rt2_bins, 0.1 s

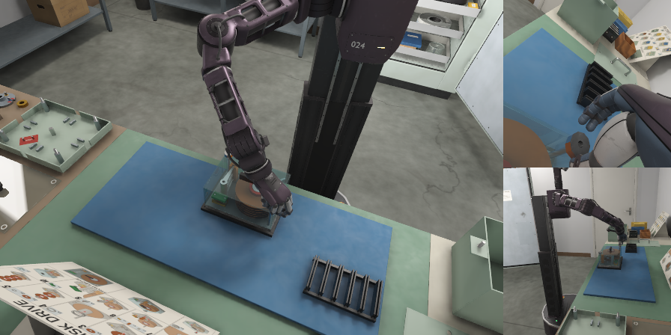R 517 -198 129, 1 -1 -100, 45 89 -1, 34, tips 7 14 105, 20 60 105, 6 60 105, -8 33 55, -18 33 50. Base. Camera 995 -225 799, -67 -6 -74, -14 99 5

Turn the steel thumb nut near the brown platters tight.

0 125 121 129 128 128 128 164 128 128 128 128 128 128 128 128 128 128 128 128 128 128 128 128 128 128
